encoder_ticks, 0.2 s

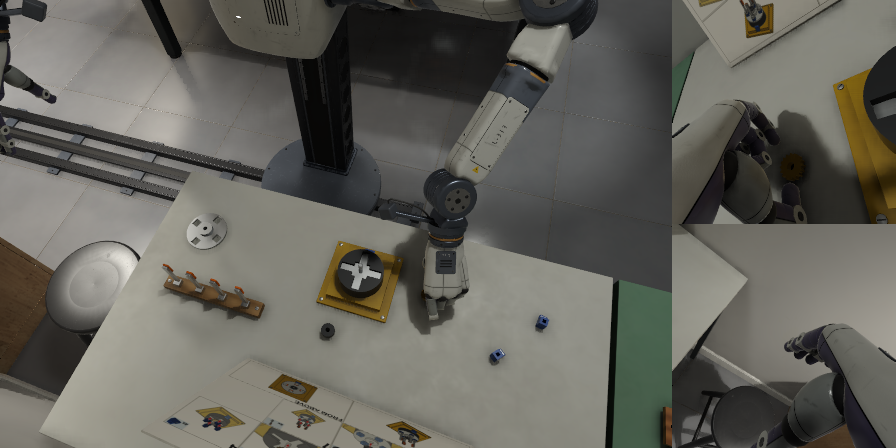R joints 96 58 -68 112 -107 91 -129, 540 -253 291, 0 0 -100, 100 0 0, 96, tips 15 -12 123, 21 106 124, 4 106 125, -13 107 122, -28 104 102. L joints -48 113 14 103 50 -31 77, 529 473 11, 0 0 -100, -96 -29 0, 27, tips 16 -18 107, 16 -76 108, 6 -43 74, -10 -40 66, -21 -39 60. Torso joints 627. Camera 850 448 834, -44 -21 -87, -32 94 -7
3141,2710,1270,3325,836,3085,579,96,15,-12,123,21,106,124,4,106,125,-13,107,122,-28,104,102,1497,3328,2209,3224,2617,1699,2929,27,16,-18,107,16,-76,108,6,-43,74,-10,-40,66,-21,-39,60,627

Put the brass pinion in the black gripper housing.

3141,2710,1270,3325,836,3085,579,96,15,-12,123,21,106,124,4,106,125,-13,107,122,-28,104,102,1492,3329,2211,3223,2614,1701,2932,26,16,-19,107,16,-74,108,6,-43,75,-10,-40,66,-21,-39,60,627
